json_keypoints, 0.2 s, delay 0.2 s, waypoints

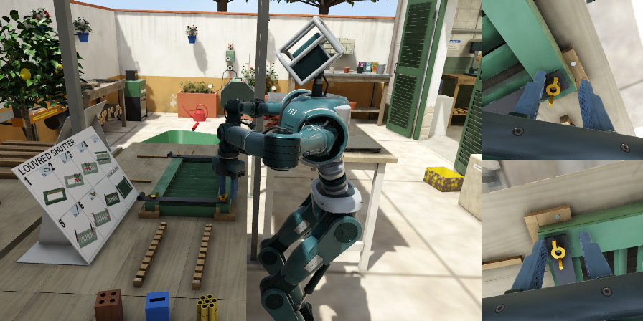R 342 -190 79, 0 0 -100, -3 100 0, 41. L 336 236 79, 0 0 -100, -76 65 0, 41. Base. Camera 273 1274 569, 2 -94 -34, -100 -3 3
{"right": {"points": [342.1, -190.8, 198.9, 343.2, -220.6, 78.8, 341.4, -160.1, 79.0]}, "left": {"points": [336.1, 236.5, 199.4, 313.2, 256.1, 79.4, 359.2, 216.8, 79.5]}, "base": [0.0, 0.0, 0.000]}

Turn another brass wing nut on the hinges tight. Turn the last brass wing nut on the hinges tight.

{"right": {"points": [330.2, -173.0, 198.9, 331.7, -203.2, 78.9, 329.5, -142.7, 78.9]}, "left": {"points": [316.7, 240.5, 199.4, 293.6, 259.7, 79.4, 339.9, 220.8, 79.5]}, "base": [0.0, -0.1, 0.000]}
